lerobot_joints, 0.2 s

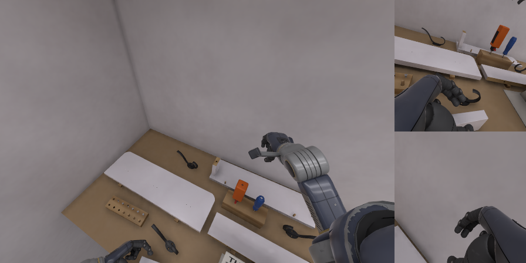R joints 98 32 -87 129 13 -78 28, 430 -340 1217, 25 -9 -97, 90 -34 26, 40, tips 15 20 125, 24 74 125, 7 74 125, -10 40 66, -22 39 60. L joints 76 -10 -21 72 43 -105 -67, 240 150 941, -37 -73 -58, -89 46 0, 40, tips 15 -20 125, 24 -74 125, 6 -74 125, -10 -41 66, -21 -39 60. Torso joints 843. Base. Camera 111 -17 1706, 69 -14 -71, -20 -98 0
{"right_j1.pos": 97.9, "right_j2.pos": 32.3, "right_j3.pos": -87.1, "right_j4.pos": 128.9, "right_j5.pos": 13.1, "right_j6.pos": -77.8, "right_j7.pos": 28.2, "right_grip.pos": 41, "right_thumb_x.pos": 14.7, "right_thumb_y.pos": 19.6, "right_thumb_z.pos": 124.8, "right_index_x.pos": 23.9, "right_index_y.pos": 74.1, "right_index_z.pos": 125.3, "right_middle_x.pos": 6.8, "right_middle_y.pos": 74.2, "right_middle_z.pos": 125.4, "right_ring_x.pos": -9.7, "right_ring_y.pos": 39.9, "right_ring_z.pos": 66.0, "right_little_x.pos": -21.6, "right_little_y.pos": 39.1, "right_little_z.pos": 59.6, "left_j1.pos": 76.1, "left_j2.pos": -10.5, "left_j3.pos": -21.3, "left_j4.pos": 71.6, "left_j5.pos": 42.6, "left_j6.pos": -105.3, "left_j7.pos": -66.8, "left_grip.pos": 41, "left_thumb_x.pos": 15.2, "left_thumb_y.pos": -19.6, "left_thumb_z.pos": 124.7, "left_index_x.pos": 23.6, "left_index_y.pos": -74.2, "left_index_z.pos": 125.2, "left_middle_x.pos": 6.1, "left_middle_y.pos": -74.1, "left_middle_z.pos": 125.4, "left_ring_x.pos": -9.6, "left_ring_y.pos": -40.6, "left_ring_z.pos": 66.5, "left_little_x.pos": -21.3, "left_little_y.pos": -39.2, "left_little_z.pos": 59.9, "t1.pos": 843.0, "forward.pos": 0.0, "left.pos": 0.0, "turn_left.pos": 0.0}

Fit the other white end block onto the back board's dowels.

{"right_j1.pos": 97.7, "right_j2.pos": 32.3, "right_j3.pos": -87.1, "right_j4.pos": 128.8, "right_j5.pos": 13.0, "right_j6.pos": -77.9, "right_j7.pos": 28.2, "right_grip.pos": 41, "right_thumb_x.pos": 14.8, "right_thumb_y.pos": 20.1, "right_thumb_z.pos": 124.4, "right_index_x.pos": 23.5, "right_index_y.pos": 74.0, "right_index_z.pos": 125.3, "right_middle_x.pos": 6.9, "right_middle_y.pos": 74.7, "right_middle_z.pos": 125.0, "right_ring_x.pos": -9.8, "right_ring_y.pos": 39.9, "right_ring_z.pos": 65.9, "right_little_x.pos": -21.4, "right_little_y.pos": 39.1, "right_little_z.pos": 59.7, "left_j1.pos": 75.6, "left_j2.pos": -8.5, "left_j3.pos": -22.1, "left_j4.pos": 67.3, "left_j5.pos": 43.2, "left_j6.pos": -102.9, "left_j7.pos": -67.5, "left_grip.pos": 42, "left_thumb_x.pos": 15.2, "left_thumb_y.pos": -19.3, "left_thumb_z.pos": 124.7, "left_index_x.pos": 23.6, "left_index_y.pos": -74.3, "left_index_z.pos": 125.2, "left_middle_x.pos": 6.1, "left_middle_y.pos": -74.2, "left_middle_z.pos": 125.0, "left_ring_x.pos": -9.6, "left_ring_y.pos": -40.6, "left_ring_z.pos": 66.6, "left_little_x.pos": -21.0, "left_little_y.pos": -39.3, "left_little_z.pos": 60.2, "t1.pos": 843.0, "forward.pos": -0.2, "left.pos": 0.0, "turn_left.pos": 0.0}
